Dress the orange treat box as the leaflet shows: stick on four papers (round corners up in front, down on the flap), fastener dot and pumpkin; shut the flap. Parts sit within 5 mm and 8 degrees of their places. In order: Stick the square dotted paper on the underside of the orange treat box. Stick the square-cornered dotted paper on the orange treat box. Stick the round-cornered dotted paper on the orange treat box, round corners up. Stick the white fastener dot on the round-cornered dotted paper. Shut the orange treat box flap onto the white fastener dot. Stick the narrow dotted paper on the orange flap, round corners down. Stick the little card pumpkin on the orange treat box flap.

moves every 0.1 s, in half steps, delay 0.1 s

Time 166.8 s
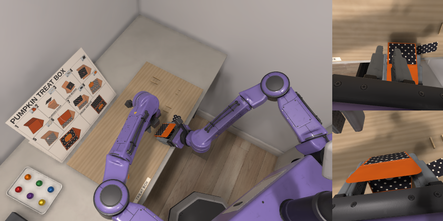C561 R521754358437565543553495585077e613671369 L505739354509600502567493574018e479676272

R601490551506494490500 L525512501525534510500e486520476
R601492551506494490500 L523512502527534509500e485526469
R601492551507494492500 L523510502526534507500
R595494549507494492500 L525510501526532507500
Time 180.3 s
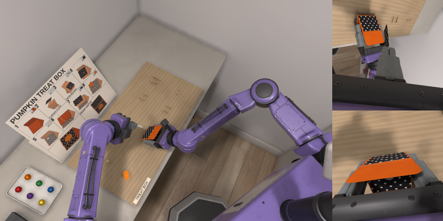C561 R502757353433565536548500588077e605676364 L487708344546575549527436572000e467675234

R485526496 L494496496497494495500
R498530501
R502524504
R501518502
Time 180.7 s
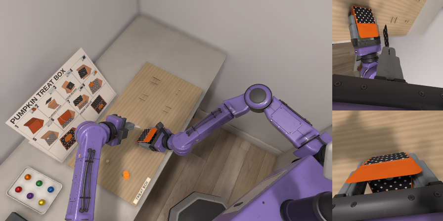C561 R499761352432564536548501588077e600680361 L486708343546573549521437574000e467675232

R501510502 L499500498
R502506499
hold
hold
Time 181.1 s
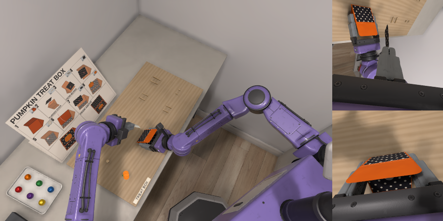C561 R499763352432564536548501588077e600682361 L485708342546573549522437574000e467675232

hold
hold
R500500500500500500517 L499500498497496495500
R502496499 L496498497496490487500
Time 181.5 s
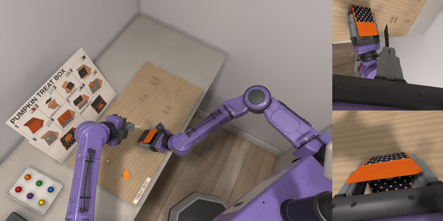C561 R499763352432564536548501588077e600682361 L485708343546573549521437574000e467675232

R507486496 L493498495492484479500
R514472493 L492498493490480474500
R520452490499500498500 L490498494489480472500
R519432489498500496500 L490498494489478472500
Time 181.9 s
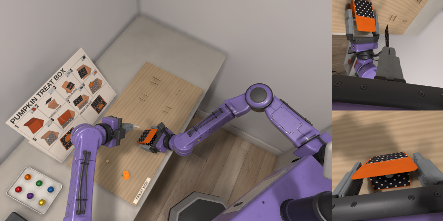C561 R501760351432564536548501588094e601680362 L484707342551569551505439579000e467675231

R517416489496500493500 L490498494489478472500
R514408493495502489500 L490498494489478472500
R511414495497502488500 L490498494489480472500e501510488
R507430496497502490500 L490498494489480472500
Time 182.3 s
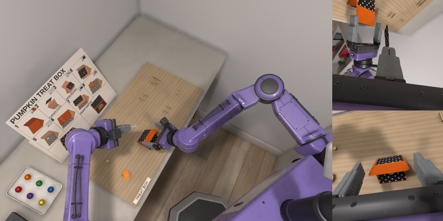C561 R504744349436568535548501588094e605669364 L482707340556563553482446582000e467675229

R503458496 L491498495490482476500
L494500496493486481500
R500496500 L496500497497492488500
hold
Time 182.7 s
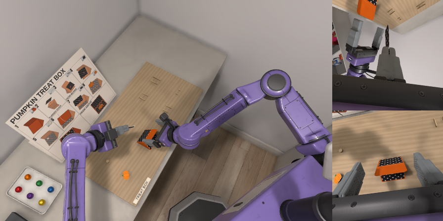C561 R504737349438570535549500587094e606661364 L481707339559558556466455582000e467677227

hold
hold
R492514506500500500460 L503500501495496494500
R483528511500500500460 L503502501490490485500
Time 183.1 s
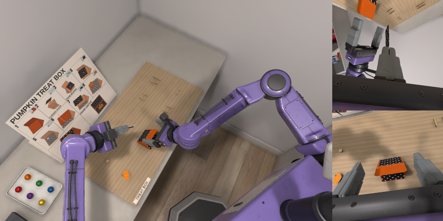C561 R504737349438570535549500587094e606661364 L481707339559557557465456582000e467677227

R480536514500500500460 L501506502487486473500
R483534511500500500466 L500508500484484468500
R490530507 L502508499483484466500
R497524499 L504506500483482466500
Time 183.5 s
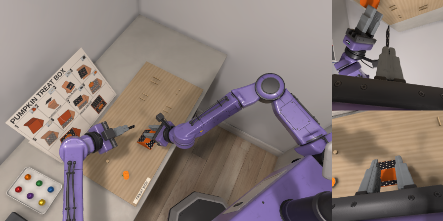C561 R501743351438571535549500587030e603666363 L481708340564552557451471582000e467677227

R507516496 L503506501483482466500
R514510493 L503506501481482465500
R518512491 L501506502481484465500
R519516489 L503504501481484465500
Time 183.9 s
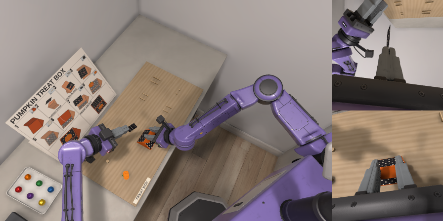C561 R502746351438570535549500587030e603668363 L481709340568544559437493577000e468678227

R519522489 L502500499481486465500
R516526492 L502498499481488465500
R509530496e497512499 L502496499478490464500
R504532498e491516495 L503496501478492464500
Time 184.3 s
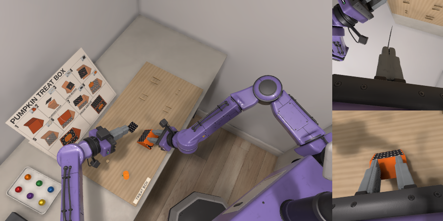C561 R505751349438571535549500587030e604670364 L482709340572535561431518571000e468679227

R498530501e491516495 L503496501478492464500
R495524503 L501498502480490463500e501510502
R491514504 L502496499480490463500
R491510504 L502496499481490465500
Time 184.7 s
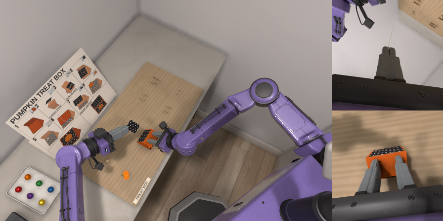C561 R505756349438571535549500587030e602673363 L482709340575526561435544562000e468680228

R492506506 L500494500483492470500
R494506505 L501498502486494476500
L501498502490496485500
hold
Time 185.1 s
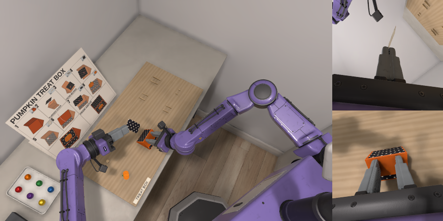C561 R503757350438570535549500587030e602674362 L482708340576518562442562553000e468681228

hold
R498502501
hold
hold
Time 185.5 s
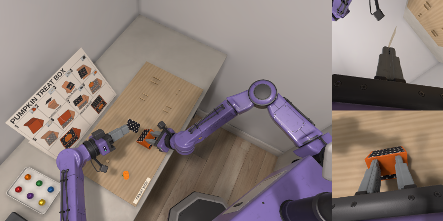C561 R503757350438570535549500587030e602674362 L482708340576518562443563552000e468681228

R511488495 L519506515
R522472491498500501500 L537510531
R536450496493498508500 L561514548e501514530
R543438506487496515500 L575516559
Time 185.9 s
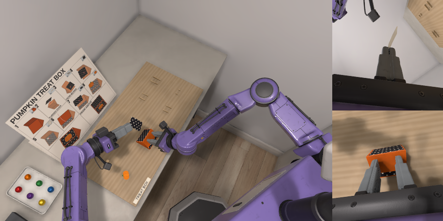C561 R506754349438570534549501587030e603673363 L486709343576518562443563552000e468682230

R547428519484494521500 L583516564
R548426530479492526500 L583518564
R546422535478492528500 L570516557
R544422536476490529500 L558512545
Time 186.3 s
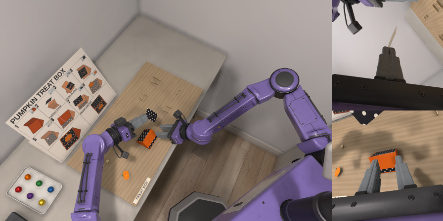C561 R514741352427564524544517588030e620668371 L501712355576518562443563552000e468685238

R543420534477490531500 L533506526
R546420535476490529500
R548420534476492529500
R545420534476492529500
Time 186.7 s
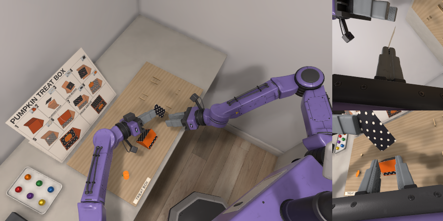C561 R523726359415552510534538586030e643669374 L507714360576518562443563552000e469686244

R540430532480492528500 L500500500
R533444526484492521500
R519466517491496513500
hold
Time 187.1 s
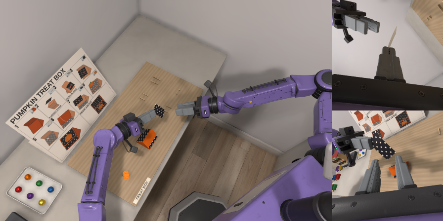C561 R530713365408538501523553582030e660669372 L507714360576518562443563552000e469686244

hold
hold
hold
R499504503496492506500
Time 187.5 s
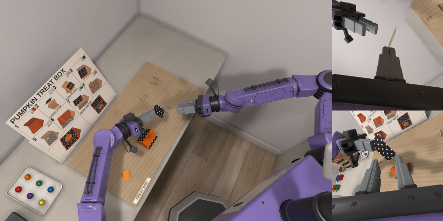C561 R530713365407537500522554582030e662669371 L507714360576518562443563552000e469686244

R494508505493486512500
R491514509491478518500
R489516510489474523500
R491516513488472526500
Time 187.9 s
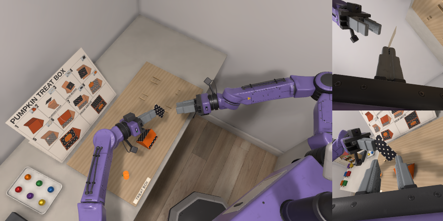C561 R529714366405529489509558581030e662672372 L507714360576518562443563552000e469686244

R491516513488470526500
R491516513488470526500
R492516511488470526500
R493516512488472526500
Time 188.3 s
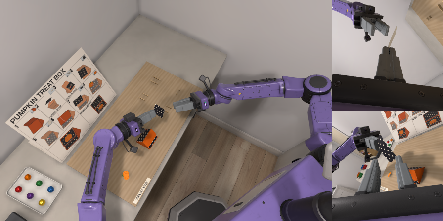C561 R527717369405511469483564575030e657678373 L507714360576518562443563552000e469686244

R493516512488472526500
R493516512488470526500
R495516512488470526500
R495516513488470526500
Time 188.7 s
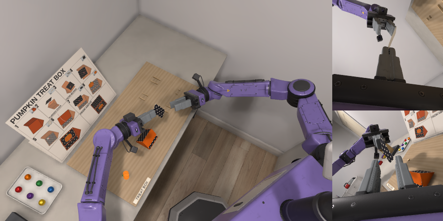C561 R526720371413493452459565564030e647686373 L507714360576518562443563552000e469686244

R495516512488472526500
R487512506489474523500
R479508497491480518500
R467500483495486512500
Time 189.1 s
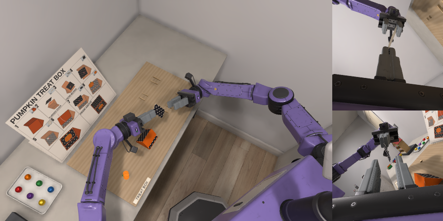C561 R524723373425476438439561550030e632697370 L507714360576518562443563552000e469686244

R460494473496494506500
R464490471
R473490477
R485494487
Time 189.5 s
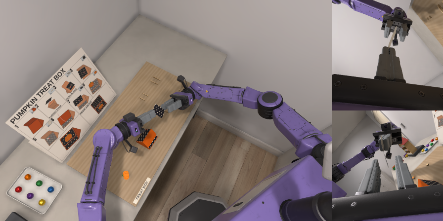C561 R517722369429472436434560546030e622700367 L507714360576518562443563552000e469686244

hold
hold
R500498500500500500470
hold
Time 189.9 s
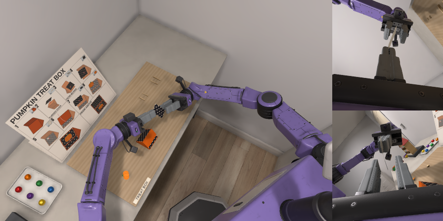C561 R516722367429472436434560546030e621700366 L507714360576518562443563552000e469686244

hold
hold
hold
hold
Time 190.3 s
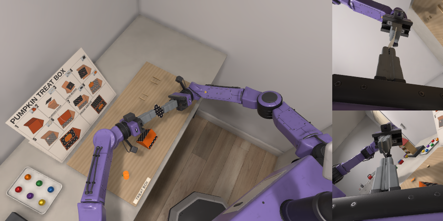C561 R516721367429472436434560546000e621700367 L507714360576518562443563552000e469686244

hold
hold
L500500500500500500520
hold
hold
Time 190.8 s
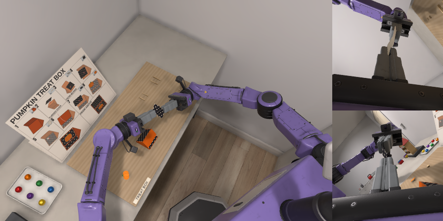C561 R516721368429472436434560546000e621700367 L507714360576518562443563552019e469686244

hold
L495498494
L485496487
L473492477
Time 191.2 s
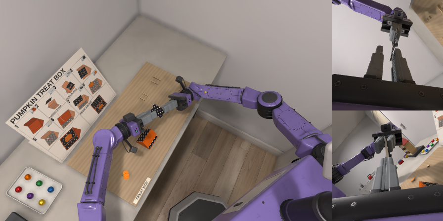C561 R516721368429472436434560546000e621700367 L506714360576518562443563552020e469686244

L463490469
L462490467
L465492470
L475494481
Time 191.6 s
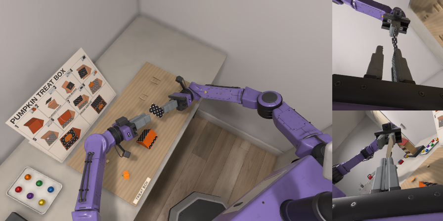C561 R516721367429472436434560546000e621700367 L499712354576518563442563552020e468684239

L488498490
L496500497
hold
hold
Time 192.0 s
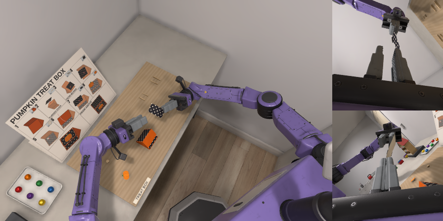C561 R516721368429472436434560546000e621700367 L497711352576518562443563552020e468684237

R501504493511498499500 L502502499503508505540
R502508486520494499500 L503506501504514513540
R504514480530492499500 L501510502508522521540
R505518478535490499500 L501514502508528525538
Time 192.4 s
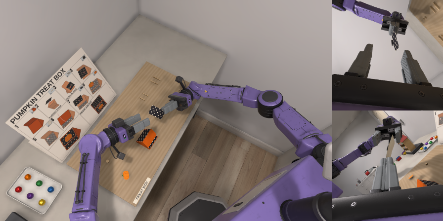C561 R516722366430477432434556549000e621699367 L497712352579521558443559557065e468684239

R505518478539488499500 L501514502509530527500e507500546
R504516476541488498500 L503514501509530527500
R504516476541488498500e500470509 L500514500509530527500
R504518476541488498500e502470508 L500512500509532527500
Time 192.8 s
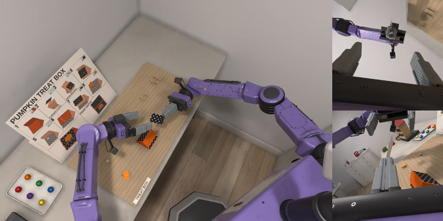C561 R517726361435496424430543557000e621693369 L497715352584532544446546571094e469683246

R505518478541488498500 L501514502509532527500
R507518477541488498500 L501516502509530527500
R506518479541490498500 L499516503510530526500
R506518479541488498500 L498514501510530526500
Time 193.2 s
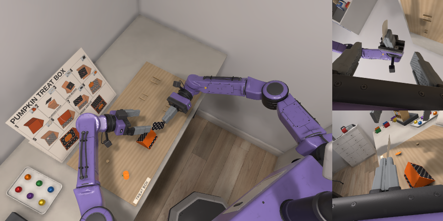C561 R518729357441518421426528561000e621687370 L497718353585544529455532583094e471681255

R505518478541488498500 L498514501509530527500
R505518478541488498500 L496514502510530529500
R504516480541490498500 L496514502510530529500
R505516482541488498500 L496514502509530527500
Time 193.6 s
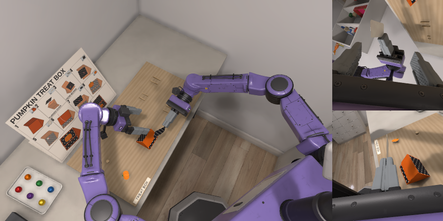C561 R519733353447539425422512561000e621679371 L497721353580558515468520593094e474679263

R505516482541488498500 L496514502509530527500
R505518482541488498500 L495514503509530527500
R503516483541490498500 L495514503510530529500
R503514483539490499500e495456494 L495514503510530529500
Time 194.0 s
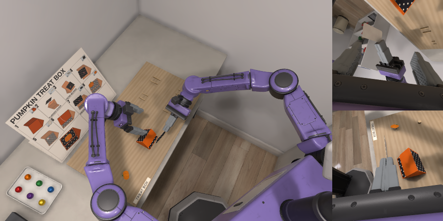C561 R520736350453559434417497556000e620670371 L496723353571570504485510598094e478677270

R504512485535490499500 L495514503509532527500
R504510489529492499500e496476495 L494514505510530526500e515496522
R504506494517494498500e492476493 L494514505510530526500e512498516
R501502497 L494514505510530526500
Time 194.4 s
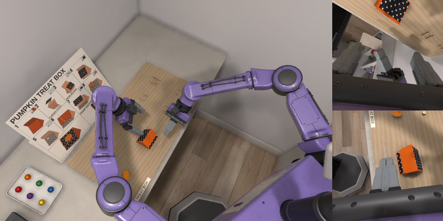C561 R520739347457572446414486549000e619663370 L494726354557582496504503600094e481675274

R500500500502500499500 L494512505510530529500
R500500500 L492512506510530529500
L492512506510530529500
L492512506509530527500
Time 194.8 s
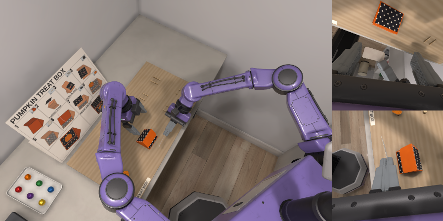C561 R520739347458573447414486549000e618661369 L493729355540591491524499597094e482673277

L492512506509530527500
L492514506510530526500
L495524504509526522500
L498538501507520519500e496516497
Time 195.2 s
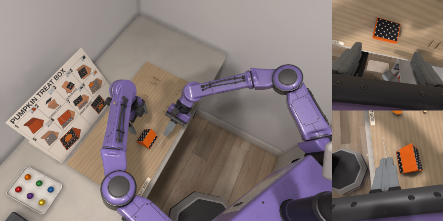C561 R520739347458573447414486549000e618661369 L492731356522597491543499590094e483672278

L504550498503512512500
L507554496
L505538497
hold
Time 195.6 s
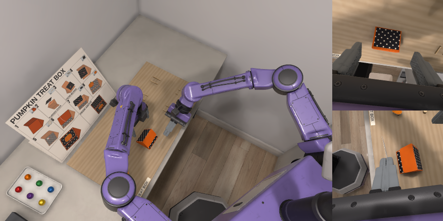C561 R520739347458573447414486549000e618661369 L492740356515598491549500587094e483675278

L502502499
hold
hold
R487514504
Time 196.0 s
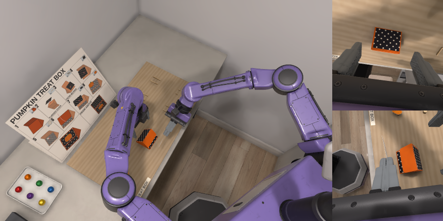C561 R520739347458573447414486549000e618661369 L492741356515599491549500587094e483676277

R474528510
R466538517
R465538519 L500504500
R467538518504500505500 L503522496
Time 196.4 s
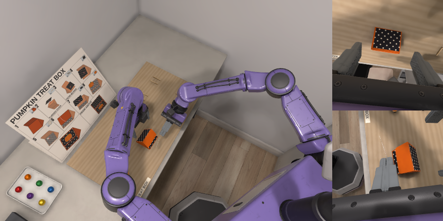C561 R516744349458573447414486549000e614665368 L492741356515599491549500587094e483676277

R470538517508500512500 L506542495
R476530514512500521500 L507564492
R481522511516500528500 L510576493e504542500
R486514509518500531500 L510576493
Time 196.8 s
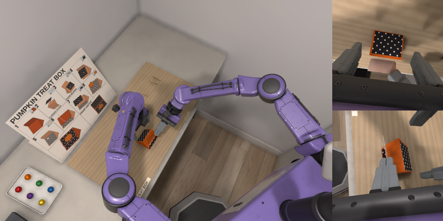C561 R510751352452572450415476547000e610672367 L493750355515598491549500587094e483679277

R488508508518500531500 L510570493502498499500
R494506505517500530500 L508556494
R495504503515502526500 L506544495
R496502502511502517500 L505524497
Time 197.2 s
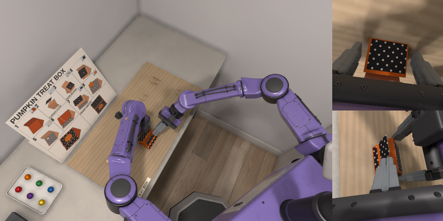C561 R508752353438566458422455543000e615676369 L495763354515598492549500587094e484686277

hold
L500500500
L498500501500500500476
hold
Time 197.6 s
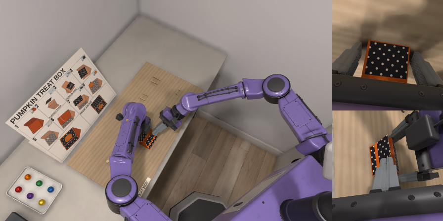C561 R508753354434564460425449542000e617677370 L496765354515598492549500587094e484687278

R502500499
L502500499
hold
hold
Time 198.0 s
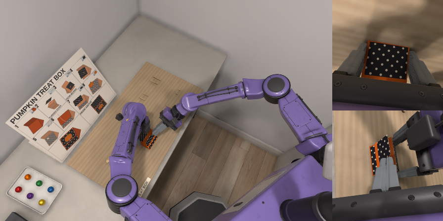C561 R508753354434564460425449542000e617677370 L496765354515598492549500587076e485687278

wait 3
R502502499503500501500
R502506499509502509500
R502508499512502516500
R499508503509500514500
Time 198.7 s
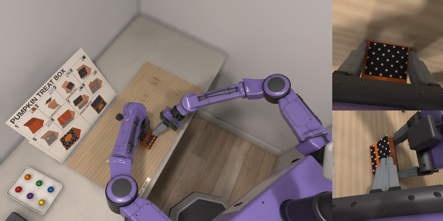C561 R508753353433564462426447541000e618677370 L496765354515598492549500587076e484687278

R497506504504500507500
R495502503
R495504503
R493506504
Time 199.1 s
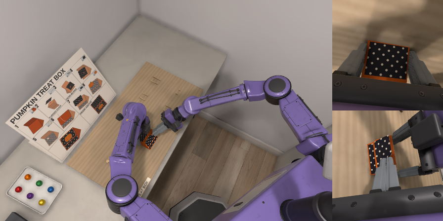C561 R508754354429561464430441539000e620680371 L496765354515598492549500587076e484687278

R491510504
hold
R493508504
hold
